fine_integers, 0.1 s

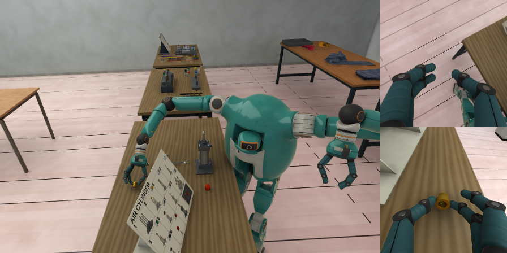R 567 -414 40, 66 34 -66, 58 -79 17, 35, tips 0 -23 146, 12 40 147, -12 17 147. L 331 421 338, 42 8 -91, 16 -99 -2, 30, tips 0 24 146, 12 -23 147, -12 -23 147. Base. Camera 1110 440 940, -66 -55 -51, -63 78 -3
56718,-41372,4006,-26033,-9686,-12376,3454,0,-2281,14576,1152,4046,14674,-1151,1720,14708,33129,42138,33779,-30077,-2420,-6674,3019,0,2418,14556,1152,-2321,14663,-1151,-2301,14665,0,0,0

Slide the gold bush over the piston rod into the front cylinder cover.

56142,-41557,4210,-26949,-9697,-10583,1956,0,-1472,14327,1151,4083,14677,-1152,634,14311,33128,42146,33784,-30066,-2418,-6702,3002,0,2485,14582,1152,-2329,14653,-1152,-2266,14670,3,0,0
